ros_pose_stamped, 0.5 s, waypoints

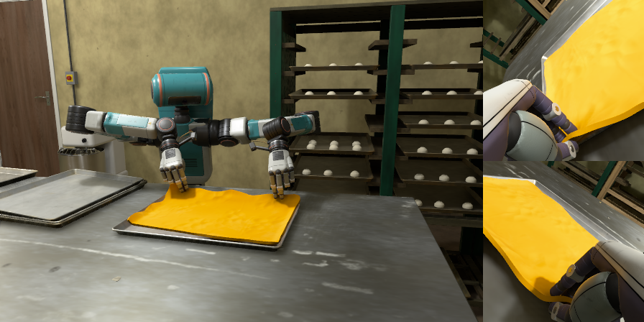R 521 94 44, 3 25 -97, 99 14 7, 1, tips 15 38 122, 24 54 121, 7 55 124, -8 30 75, -17 31 66. L 588 408 44, 7 13 -99, -100 4 -7, 1, tips 15 -38 123, 24 -54 121, 6 -55 124, -9 -31 76, -18 -32 67. Camera 1801 401 424, -97 -9 -22, -8 100 -2
right_pose: {position: {x: 0.5212, y: 0.0939, z: 0.0443}, orientation: {x: -0.649, y: -0.751, z: -0.106, w: 0.069}}
right_gripper: {position: 0.0013}
right_thumb: {thumb_x: 0.0148, thumb_y: 0.0382, thumb_z: 0.1224}
right_index: {index_x: 0.0239, index_y: 0.0540, index_z: 0.1209}
right_middle: {middle_x: 0.0069, middle_y: 0.0550, middle_z: 0.1238}
right_ring: {ring_x: -0.0082, ring_y: 0.0304, ring_z: 0.0748}
right_little: {little_x: -0.0170, little_y: 0.0314, little_z: 0.0661}
left_pose: {position: {x: 0.5876, y: 0.4084, z: 0.0436}, orientation: {x: -0.694, y: 0.716, z: 0.024, w: 0.072}}
left_gripper: {position: 0.0011}
left_thumb: {thumb_x: 0.0149, thumb_y: -0.0381, thumb_z: 0.1228}
left_index: {index_x: 0.0245, index_y: -0.0538, index_z: 0.1209}
left_middle: {middle_x: 0.0060, middle_y: -0.0547, middle_z: 0.1238}
left_ring: {ring_x: -0.0085, ring_y: -0.0308, ring_z: 0.0756}
left_little: {little_x: -0.0178, little_y: -0.0317, little_z: 0.0675}

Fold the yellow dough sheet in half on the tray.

right_pose: {position: {x: 0.4824, y: 0.1040, z: 0.0994}, orientation: {x: -0.638, y: -0.752, z: -0.164, w: 0.016}}
right_gripper: {position: 0.0000}
right_thumb: {thumb_x: 0.0171, thumb_y: 0.0559, thumb_z: 0.1150}
right_index: {index_x: 0.0217, index_y: 0.0454, index_z: 0.1178}
right_middle: {middle_x: 0.0057, middle_y: 0.0452, middle_z: 0.1191}
right_ring: {ring_x: -0.0082, ring_y: 0.0284, ring_z: 0.0677}
right_little: {little_x: -0.0165, little_y: 0.0302, little_z: 0.0594}
left_pose: {position: {x: 0.5488, y: 0.4183, z: 0.0992}, orientation: {x: -0.694, y: 0.709, z: -0.031, w: 0.125}}
left_gripper: {position: 0.0000}
left_thumb: {thumb_x: 0.0170, thumb_y: -0.0569, thumb_z: 0.1152}
left_index: {index_x: 0.0217, index_y: -0.0455, index_z: 0.1177}
left_middle: {middle_x: 0.0054, middle_y: -0.0444, middle_z: 0.1191}
left_ring: {ring_x: -0.0084, ring_y: -0.0290, ring_z: 0.0689}
left_little: {little_x: -0.0156, little_y: -0.0303, little_z: 0.0597}
